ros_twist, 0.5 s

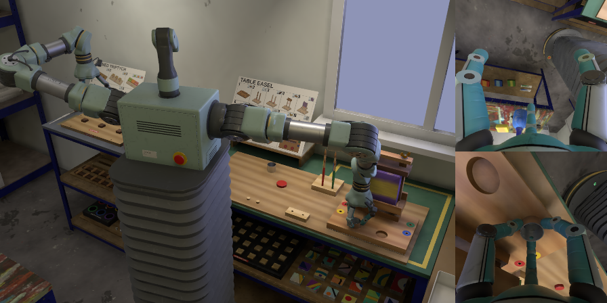R 242 -603 61, -1 1 -100, -9 100 1, 34, tips 0 -24 146, 23 13 146, -21 13 146. L 243 459 441, 0 0 -100, 48 -88 0, 142, tips 0 82 147, 71 -41 147, -71 -41 147. Base. Camera -1136 -600 1131, 81 29 -50, 32 -95 -3

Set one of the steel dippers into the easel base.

right_twist: {linear: {x: 0.000, y: 0.000, z: 0.000}, angular: {x: 0.00, y: 0.00, z: 0.00}}
right_gripper: {position: 0.046}
right_thumb: {thumb_x: 0.000, thumb_y: -0.038, thumb_z: 0.011}
right_index: {index_x: 0.040, index_y: 0.022, index_z: 0.015}
right_middle: {middle_x: -0.044, middle_y: 0.025, middle_z: 0.016}
left_twist: {linear: {x: 0.000, y: 0.000, z: 0.000}, angular: {x: 0.00, y: 0.00, z: 0.00}}
left_gripper: {position: 0.142}
left_thumb: {thumb_x: 0.000, thumb_y: 0.000, thumb_z: 0.000}
left_index: {index_x: 0.000, index_y: 0.000, index_z: 0.000}
left_middle: {middle_x: 0.000, middle_y: 0.000, middle_z: 0.000}
cmd_vel: {linear: {x: 0.000, y: 0.000}, angular: {z: 0.000}}
